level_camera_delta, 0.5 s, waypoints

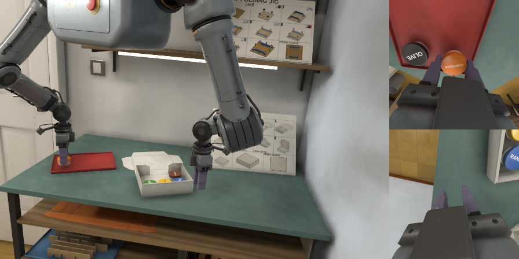R 59 508 982, 0 100 0, -30 0 95, 34. L -526 553 1214, 0 100 0, 31 0 -95, 52. Base. Camera 603, 2 30 96, 100 -8 0

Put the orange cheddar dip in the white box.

R500500500 L576447493500500500497 B500500500
